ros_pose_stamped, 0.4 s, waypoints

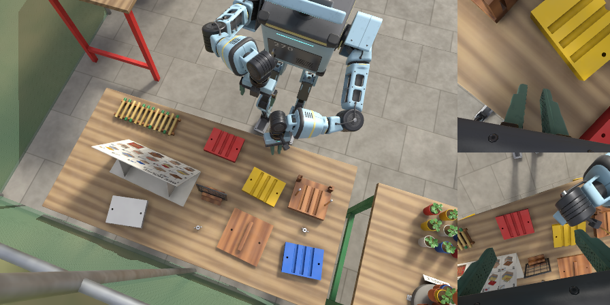R 488 -31 446, 0 0 -100, 0 100 0, 110. L 536 103 103, 26 16 -95, 55 -84 1, 20. Base. Camera 1075 159 1540, -29 -17 -94, -42 91 -3
right_pose: {position: {x: 0.4882, y: -0.0305, z: 0.4456}, orientation: {x: -0.001, y: 1.000, z: -0.002, w: 0.000}}
right_gripper: {position: 0.1100}
left_pose: {position: {x: 0.5359, y: 0.1034, z: 0.1031}, orientation: {x: -0.947, y: -0.283, z: -0.148, w: 0.040}}
left_gripper: {position: 0.0198}
base: {forward: 0.0000, left: 0.0000, turn_left: 0.000}

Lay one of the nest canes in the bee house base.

right_pose: {position: {x: 0.4881, y: -0.0305, z: 0.4456}, orientation: {x: -0.001, y: 1.000, z: -0.002, w: 0.000}}
left_pose: {position: {x: 0.5599, y: 0.0744, z: 0.0850}, orientation: {x: -0.853, y: -0.492, z: -0.152, w: 0.083}}
